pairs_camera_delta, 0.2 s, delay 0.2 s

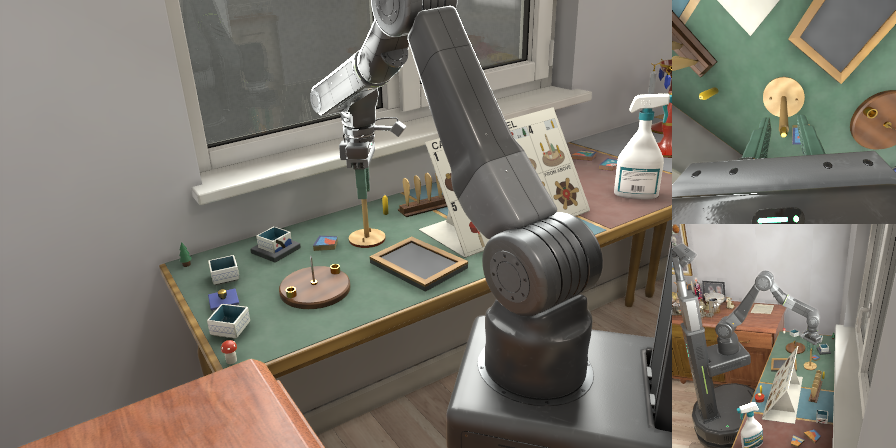R 63 -77 1347, 9 90 43, -19 44 -88, 34. Base. Camera 645, -9 -90 -43

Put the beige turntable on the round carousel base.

position x=+3 y=+32 z=+15 rotation rx=+0.1 ry=+0.0 rz=+0.0 | base forward=+0 left=+0 turn_left=+0.0
